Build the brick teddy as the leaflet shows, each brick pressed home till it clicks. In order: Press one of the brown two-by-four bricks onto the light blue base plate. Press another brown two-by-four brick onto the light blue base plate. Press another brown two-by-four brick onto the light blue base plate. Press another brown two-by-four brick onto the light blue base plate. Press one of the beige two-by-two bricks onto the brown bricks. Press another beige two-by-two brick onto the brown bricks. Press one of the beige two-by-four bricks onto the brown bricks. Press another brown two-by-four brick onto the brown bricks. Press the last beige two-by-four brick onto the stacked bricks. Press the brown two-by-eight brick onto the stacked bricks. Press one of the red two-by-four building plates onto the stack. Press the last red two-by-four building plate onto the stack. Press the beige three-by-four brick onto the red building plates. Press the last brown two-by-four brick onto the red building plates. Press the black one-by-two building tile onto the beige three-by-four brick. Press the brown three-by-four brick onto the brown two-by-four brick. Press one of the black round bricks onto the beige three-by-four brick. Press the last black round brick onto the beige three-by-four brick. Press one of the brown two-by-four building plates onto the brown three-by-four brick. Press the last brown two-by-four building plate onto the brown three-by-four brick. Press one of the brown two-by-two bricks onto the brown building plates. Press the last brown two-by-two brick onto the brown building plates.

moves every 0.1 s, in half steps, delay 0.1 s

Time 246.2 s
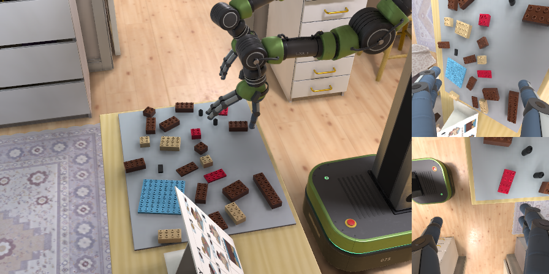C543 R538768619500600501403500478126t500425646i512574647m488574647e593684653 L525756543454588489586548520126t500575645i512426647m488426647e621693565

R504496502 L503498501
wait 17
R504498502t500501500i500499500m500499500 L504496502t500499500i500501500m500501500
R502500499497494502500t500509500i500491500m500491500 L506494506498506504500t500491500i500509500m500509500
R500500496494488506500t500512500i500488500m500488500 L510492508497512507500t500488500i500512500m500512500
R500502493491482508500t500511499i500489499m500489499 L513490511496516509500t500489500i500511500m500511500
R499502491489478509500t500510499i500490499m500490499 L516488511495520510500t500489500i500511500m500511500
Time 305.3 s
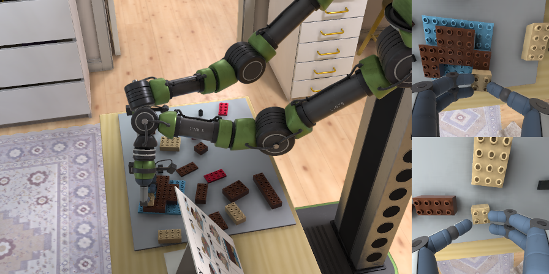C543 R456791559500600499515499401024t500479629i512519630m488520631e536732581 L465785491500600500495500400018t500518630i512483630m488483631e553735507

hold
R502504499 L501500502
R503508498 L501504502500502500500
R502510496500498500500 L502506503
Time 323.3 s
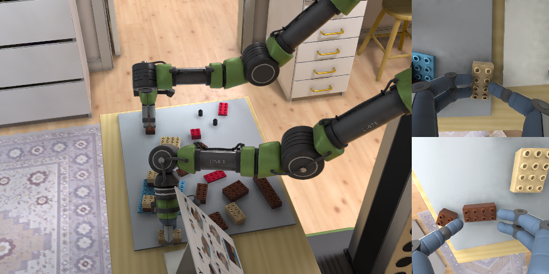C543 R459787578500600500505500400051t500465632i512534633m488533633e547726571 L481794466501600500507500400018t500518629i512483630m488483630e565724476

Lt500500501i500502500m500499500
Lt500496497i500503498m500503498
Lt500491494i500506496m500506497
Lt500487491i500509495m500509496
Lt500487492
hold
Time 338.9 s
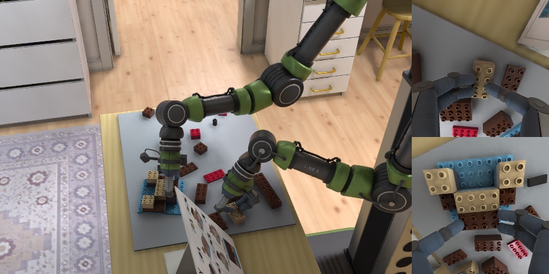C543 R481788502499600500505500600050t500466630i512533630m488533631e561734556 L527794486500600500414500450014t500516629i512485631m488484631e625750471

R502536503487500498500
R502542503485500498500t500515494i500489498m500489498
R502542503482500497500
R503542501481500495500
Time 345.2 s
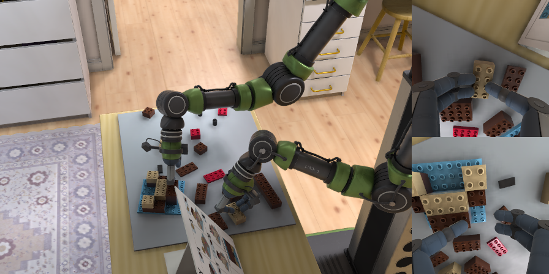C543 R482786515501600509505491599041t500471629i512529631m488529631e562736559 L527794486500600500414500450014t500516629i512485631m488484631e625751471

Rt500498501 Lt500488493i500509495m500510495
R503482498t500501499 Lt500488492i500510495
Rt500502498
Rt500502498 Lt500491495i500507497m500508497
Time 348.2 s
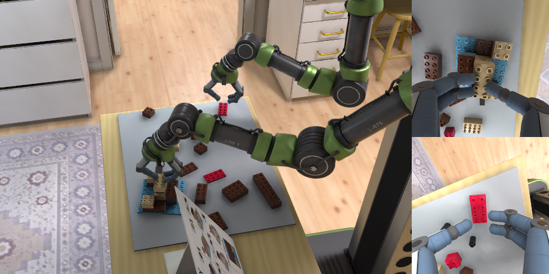C543 R521790603500600499600499492024t500479629i512520630m488520630e619750575 L474779503500600500400500501014t500516629i512485631m488484631e575731483

hold
hold
hold
hold
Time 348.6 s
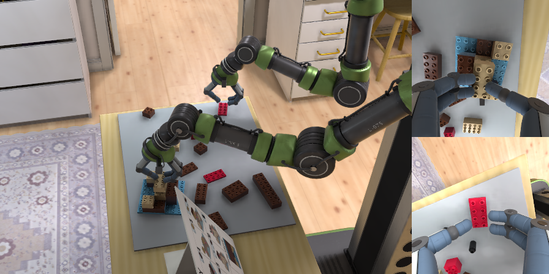C543 R521791603500600500600500491024t500479629i512520630m488520630e619750575 L474779503500600500400500501014t500516629i512485631m488484631e575731483

hold
L503498498
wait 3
L502500496
L504504495501500502500
L504506495
L504508495
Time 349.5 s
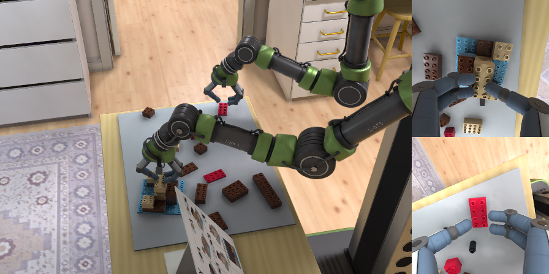C543 R521791603500600500600500491024t500479629i512520630m488520630e619750575 L474780503500600501400500501014t500516629i512485631m488484631e576732482

L502508496
L503508498
L502510499
L502514499
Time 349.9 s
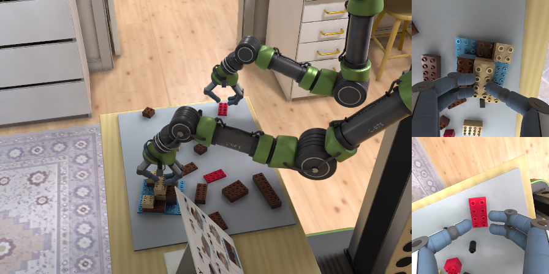C543 R521791603500600500600500491024t500479629i512520630m488520630e619750575 L474781502499600501400499501014t500516629i512485631m488484631e576732482

L502520499500500496500
L503526498500500493500
L503532498500500488500t500489494i500508497m500509496
L503536498499500487500t500488494i500508497
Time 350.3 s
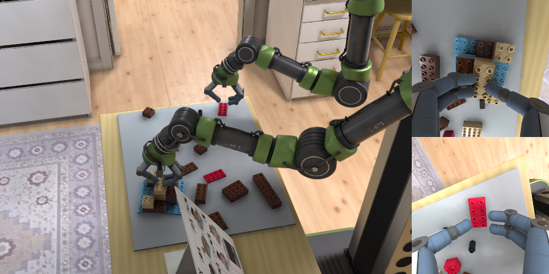C543 R521791603500600500600500491024t500479629i512520630m488520630e619750575 L474782503501600501400501501015t500516629i512485630m488485630e574731482

L503534498499500479500t500487492i500509496m500510496
L503534498500500477500t500488493
L505532497500500488500t500489495
L508530498500500507500
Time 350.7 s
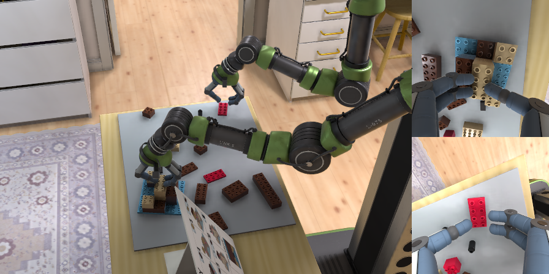C543 R521791603500600500600500491024t500479629i512520630m488520630e619750575 L473783503509600501400509501015t500514626i512482630m488482631e569726483

L511530498499500526500
R499498498 L512528497500500531500
L511520498
L508512498499500505500
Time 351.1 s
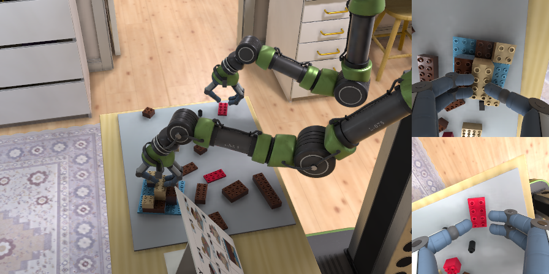C543 R522790603500600500600500491024t500479629i512520630m488520630e619750575 L474783503496600501400496501015t500515627i512483629m488483629e578733482

L503504498499500494500
L503500498498500489500
L503498498499500491500
hold
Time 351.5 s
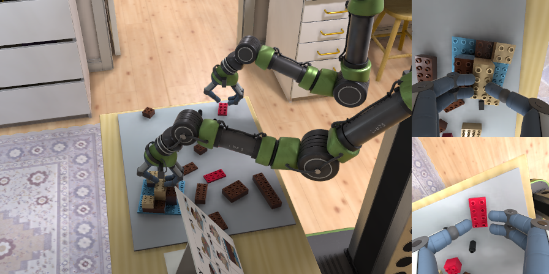C543 R521791603500600500600500491024t500479629i512520630m488520630e619750575 L474783503498600500400498501015t500516628i512484630m488484630e577733482

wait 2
Lt500491495i500507497m500508496
Lt500497499i500503499m500503499
L503498498t500501500i500499500m500499500
L503494498t500502500i500497500m500497500
L504478500t500503500i500496500m500496500
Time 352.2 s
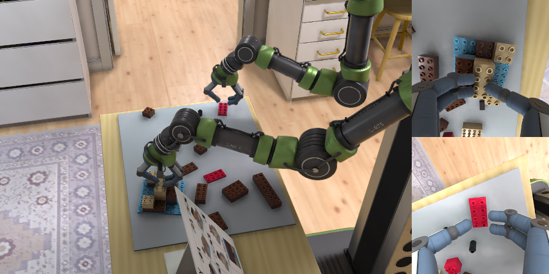C543 R521791603500600500600500491024t500479629i512520630m488520630e619750575 L474783502499600500400499501015t500516629i512484630m488484631e576732482

L513462499
L546456503500494500500t500502500
L587462506500486500500t500502500
L622474508500482500500t500502501
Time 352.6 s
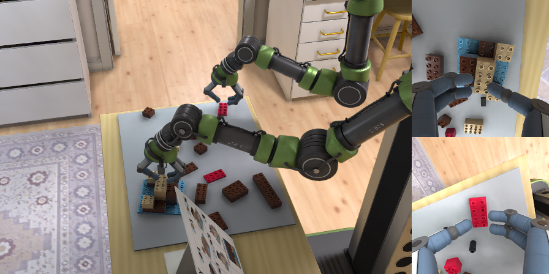C543 R521791603500600500600500491024t500479629i512520630m488520630e619750575 L478778503499600500400499499022t500519629i512481630m488480631e581736482

L641486508502480499500
L647496507502478499500
L647502507501478497500
L647506507499478498500
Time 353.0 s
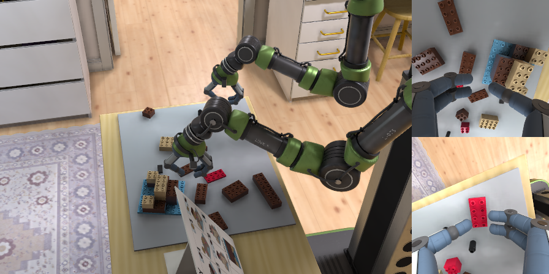C543 R521791603500600500600500491024t500479629i512520630m488520630e619750575 L500775504498600501401499488023t500521630i512481630m488480631e600745480

L646510510499478498500
L648514509499478498500
L646516510499478498500
L645520508501478497500
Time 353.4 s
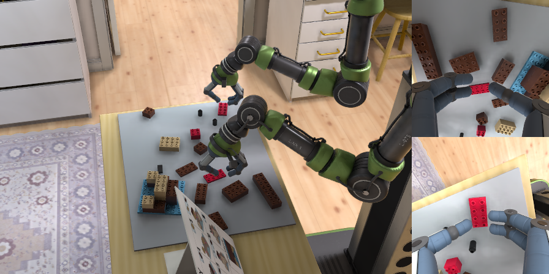C543 R521791603500600500600500491024t500479629i512520630m488520630e619750575 L524777506499600500403499475024t500521630i512481630m488480631e618750475

L640524507501478497500
L622532505501482497500
L599536505499484498500
L563540504
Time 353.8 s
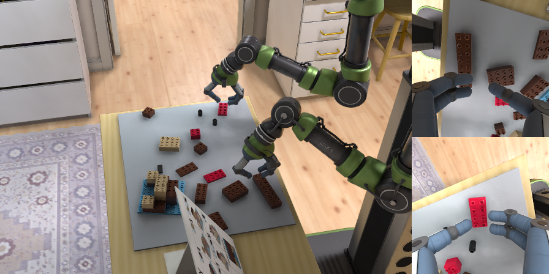C543 R521791603500600500600500491024t500479629i512520630m488520630e619750575 L546781507499600500407500464024t500521630i512481630m488480631e633751468

L534538503
L514528501
hold
hold
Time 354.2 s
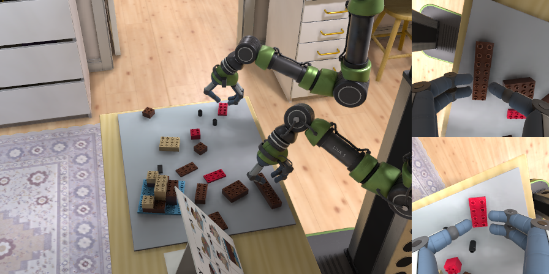C543 R521791603500600500600500491024t500479629i512520630m488520630e619750575 L552787508500600500408500461024t500521630i512481630m488480631e636750465

hold
hold
L500514500
L498526501503500501500
L498534501
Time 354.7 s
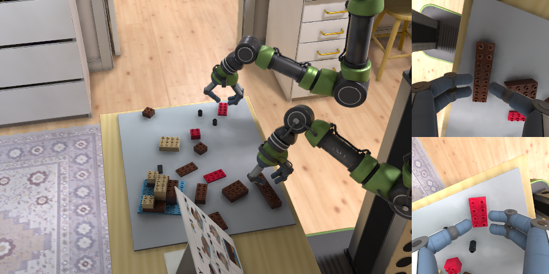C543 R521791603500600500600500491024t500479629i512520630m488520630e619750575 L552788508500600500408500461024t500521630i512481630m488480631e637750465

L500532500
L502522499
L502514499
L502506499
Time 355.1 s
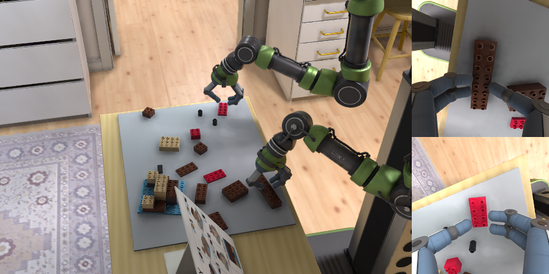C543 R521791603500600500600500491024t500479629i512520630m488520630e619750575 L552793508500600501408500461024t500521630i512481630m488480631e637750465

hold
hold
Lt500496500i500504501m500505500
Lt500495500
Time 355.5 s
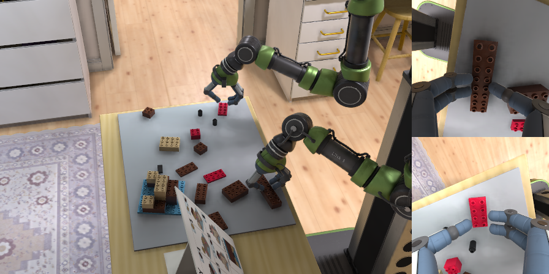C543 R521791603500600500600500491024t500479629i512520630m488520630e619750575 L552794508500600501408500461022t500520630i512481630m488481631e637750465

Lt500495500i500505500m500505500
Lt500499499i500501499m500501499
Lt500495497i500504498m500504498
Lt500490494i500507497m500507496
Lt500486492i500509496m500510495
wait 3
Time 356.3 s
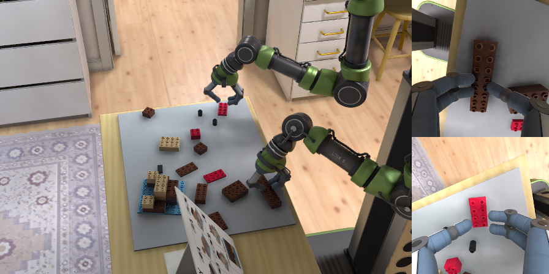C543 R521791603500600500600500491024t500479629i512520630m488520630e619750575 L552794508500600501408500461018t500518630i512483631m488484631e637750465

L502482499
L497464499500502500500
L470444497500506500500
L439436495500512500500
L406438491500518500500
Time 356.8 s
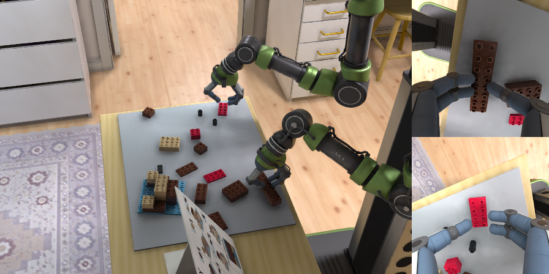C543 R521791603500600500600500491024t500479629i512520630m488520630e619750575 L549788508500600501407500463018t500518630i512483631m488483631e634751467

L386446489500522500500
L374454489498524501500
L371460487498524501500
L368464486499524503500
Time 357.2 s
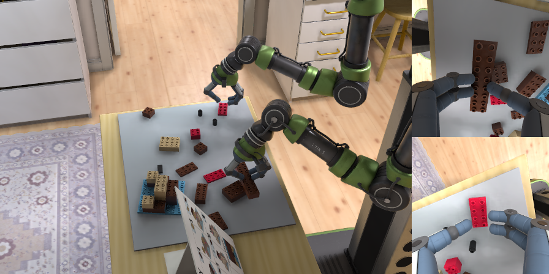C543 R521791603500600500600500491024t500479629i512520630m488520630e619750575 L530780506501600500403501475018t500518630i512483631m488483631e619750475

L368468486501524502500
L368470486501526502500
L368474486501526502500
L369480488499526503500
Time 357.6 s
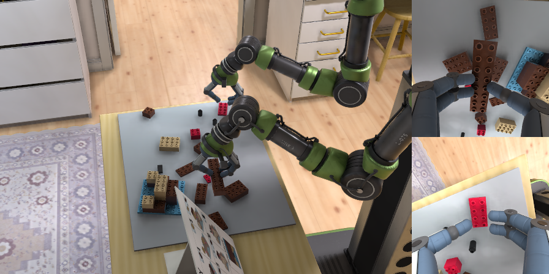C543 R521791603500600500600500491024t500479629i512520630m488520630e619750575 L508775504501600501401501489018t500518630i512483631m488483631e600745480

L373490488499524503500
L396508490501520502500
L425524492501514502500
L459534494
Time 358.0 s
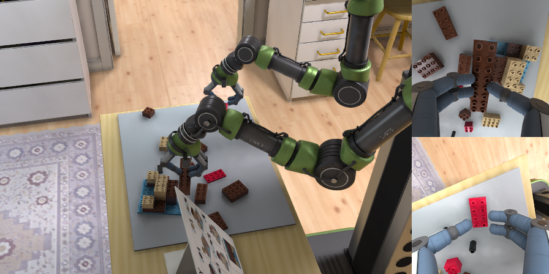C543 R521791603500600500600500491024t500479629i512520630m488520630e619750575 L488774502501600500400501502018t500518630i512483631m488483631e585738481

L485536498
L497524499
hold
hold
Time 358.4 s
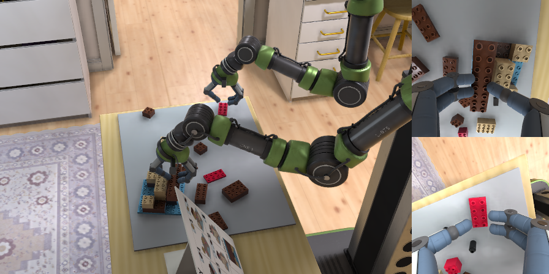C543 R521791603500600500600500491024t500479629i512520630m488520630e619750575 L484779502500600500400500504018t500518630i512483631m488483631e584738481

hold
hold
R501512497 L496500498
R501526497 L492502498500502500500
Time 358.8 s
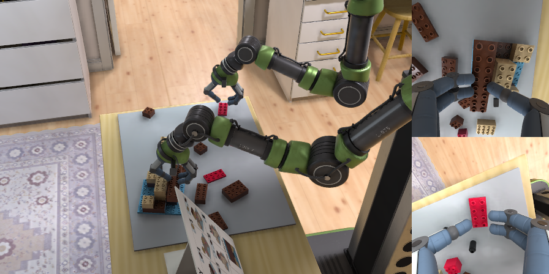C543 R521791603500600500600500491024t500479629i512520630m488520630e619750575 L484780502500600501400500504018t500518630i512483631m488483631e584738481

R501534497 L490504499
R499532498 L493506500
R500522500 L497506499
R502514499t500504500i500496500m500496500 L499506498
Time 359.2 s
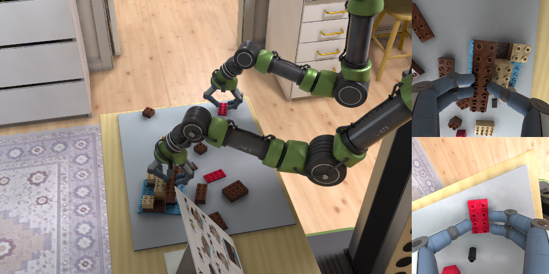C543 R520796603500600500600500491024t500479629i512520630m488520630e620750574 L482781502500600500400500505018t500518630i512483631m488483631e583737481

L502506499
Rt500505500i500496500m500495500 L502506499
Rt500505500i500496500m500495500 L503510498
Rt500502499i500499500m500499500 L502514499
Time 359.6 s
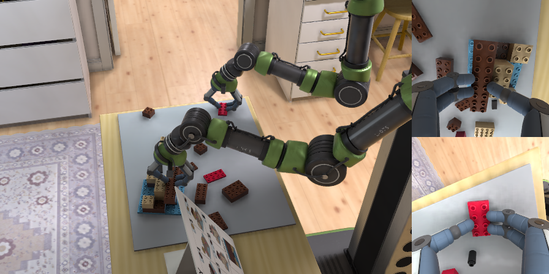C543 R521797603500600500600500491018t500482630i512517631m488517631e620750574 L482782502500600500400500505018t500518630i512483631m488483631e583737481

Rt500507495i500495497m500495497 L502520499500500496500
Rt500511492i500492495m500492495 L502528499500500488500
Rt500512493i500491495m500491495 L502536499499500482500
Ri500491496m500491496 L502540499498500478500
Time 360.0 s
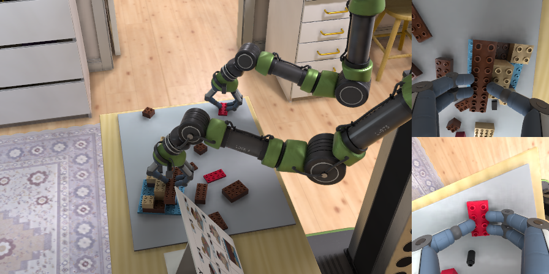C543 R521797603500600500600500491015t500484628i512516630m488516630e620750574 L481782502503600500400503505018t500517628i512482630m488482631e580735481

L502542499497500469500
L503540498497500464500
Rt500511494 L506538499499500482500t500491497i500514494
L511536498500500507500
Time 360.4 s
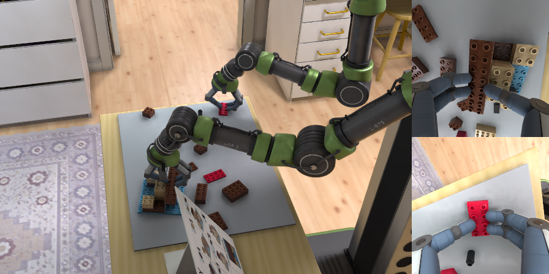C543 R521797603500600500600500491015t500484628i512516630m488516630e620750574 L481783502517599500402517505018t500513623i512478632m488478632e572729483

L512536497501500529500
L515532498501500537500
L512526497501500525500
L511516498
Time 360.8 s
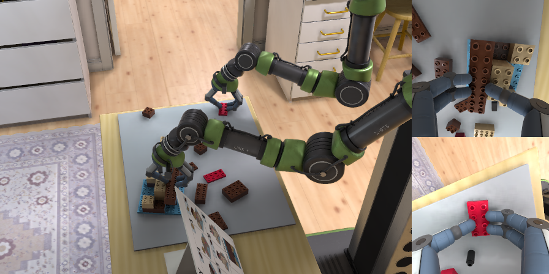C543 R521797603500600500600500491015t500484628i512516630m488516630e620750574 L481783502498600501400498505019t500516627i512481629m488481630e583737481

L506510499499500498500
L504504500499500494500
L504504500
L504504500500500496500
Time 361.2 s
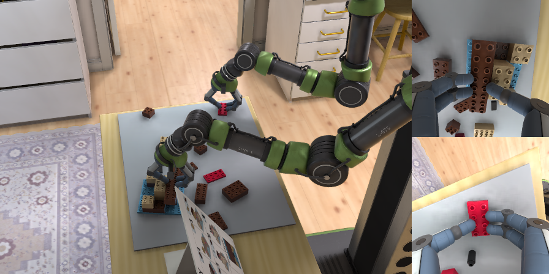C543 R521797603500600500600500491015t500484628i512516630m488516630e620750574 L481783502499600500400499505018t500517628i512482630m488482631e583737481

hold
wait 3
L503506498
L503516498499500491500
L502526499500500484500
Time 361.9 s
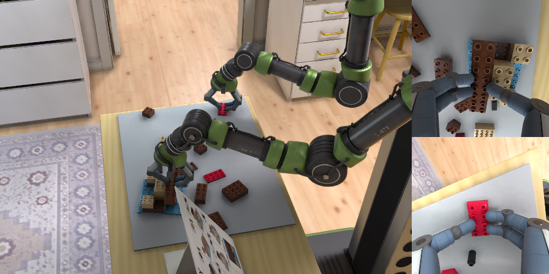C543 R521797603500600500600500491015t500484628i512516630m488516630e620750574 L481783502499600500400499505018t500517628i512482631m488482631e583737481

L502534499500500477500
L502540499500500472500
L503542498498500466500
L503538498497500464500
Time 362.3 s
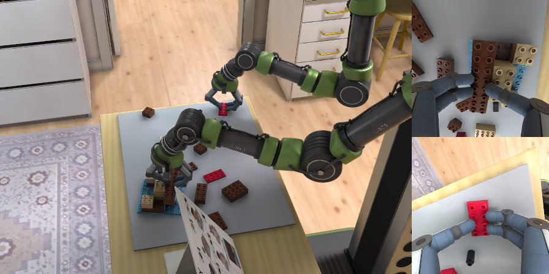C543 R521797603500600500600500491015t500484628i512516630m488516630e620750574 L481783502510600501401510505015t500514625i512482630m488482630e575731482

L505536497499500471500
L506536499499500482500
L511534498498502501500
L512532497500502516500
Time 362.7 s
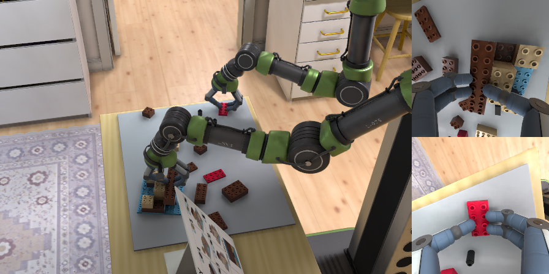C543 R521797603500600500600500491015t500484628i512516630m488516630e620750574 L481784502521598500402521504015t500512623i512480631m488480631e570727483

L513524499501502521500
L513514499501502521500
L511506498500502519500
L511502498499502522500
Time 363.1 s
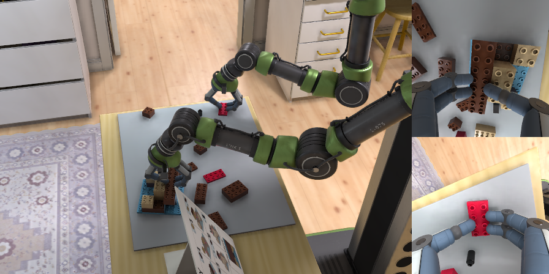C543 R521797603500600500600500491015t500484628i512516630m488516630e620750574 L481783502509600501400509505015t500514625i512482630m488482630e578734482

L509500499
L509502499499502510500
L506502499
Lt500490494i500509496
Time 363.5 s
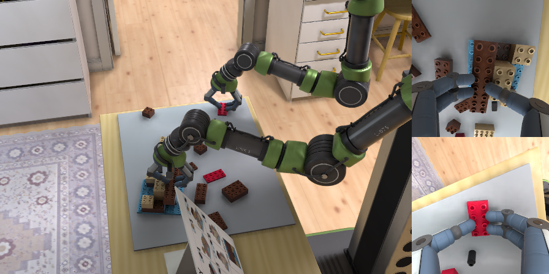C543 R521797603500600500600500491015t500484628i512516630m488516630e620750574 L481783502500600500400500505015t500516628i512484630m488484630e583737481

hold
hold
R502480499 L504502500t500494497i500504498m500505498
R500458496500498500500 Lt500499500i500501500m500501500
R490434476500488500500 L504500500t500502500i500498500m500498500
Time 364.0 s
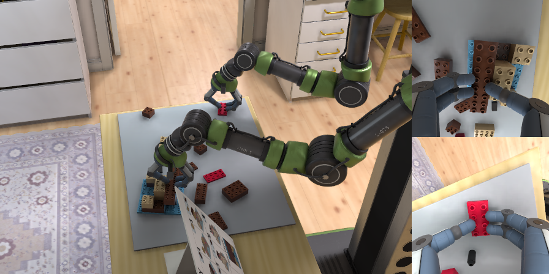C543 R521796603500600500600500491015t500484628i512516630m488516630e620750575 L482783502500600500400500505015t500516628i512484630m488484631e583737481

R479422450500476500500 L504498500t500503500i500497500m500497500
R464428417500460500500 L503484498
R454440392500448500500 L504466495500496500500
R446452376500442500500 L517448474500478500500m500499500
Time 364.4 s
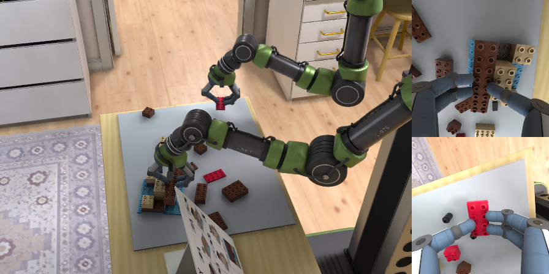C543 R516784594500600500600500506015t500484628i512516630m488516630e615751577 L482782502500600500400500505020t500518628i512481630m488481631e583737481

R445458370498438501500 L533442447500456500500t500502501m500499500
R443462366498438501500 L549446423500434500500
R444466365498436501500 L558454411500424500500t500502501i500499500
R443468364497436499500 L556464415500426500500t500501501
